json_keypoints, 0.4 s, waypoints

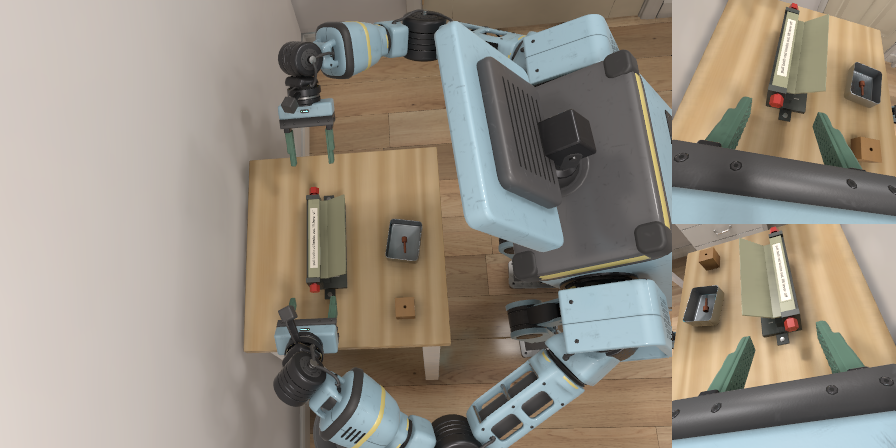R 596 -156 124, 0 76 -65, 100 0 0, 70. L 598 159 124, -1 -76 -65, -100 1 0, 70. Base. Camera 382 450 1392, 12 -34 -93, -99 2 -14
{"right": {"points": [596.1, -247.1, 201.8, 551.5, -155.6, 124.1, 641.1, -155.9, 124.0]}, "left": {"points": [598.6, 251.0, 201.5, 553.0, 159.6, 124.1, 642.6, 159.1, 123.8]}, "base": [0.0, 0.0, 0.000]}

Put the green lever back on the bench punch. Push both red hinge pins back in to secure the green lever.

{"right": {"points": [595.8, -250.2, 205.6, 550.8, -158.7, 128.1, 640.4, -158.7, 127.8]}, "left": {"points": [597.8, 253.9, 205.2, 552.2, 162.5, 127.9, 641.8, 162.0, 127.5]}, "base": [-0.1, 0.0, 0.000]}
